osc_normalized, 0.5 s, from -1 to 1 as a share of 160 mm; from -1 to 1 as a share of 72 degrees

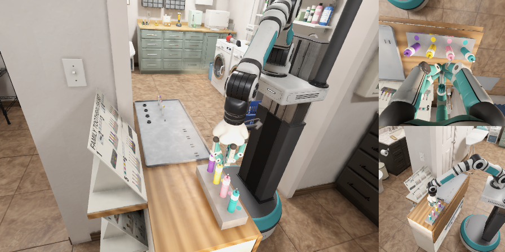R 566 418 186, 0 -1 -100, 80 60 0, 8, tips 0 -12 147, 11 -4 147, 7 10 146, -7 10 147, -12 -4 147. Base. Camera 902 851 632, -35 -77 -53, -93 37 9

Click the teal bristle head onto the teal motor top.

[-0.031, 0.512, -0.096, 0.000, 0.000, 0.000, 1.00, 0.000, 0.000, 0.000, 0.000, 0.000, 0.000, 0.007, -0.007, 0.001, 0.000, 0.000, 0.000, 0.000, 0.000, 0.000, 0.000, 0.000, 0.000]
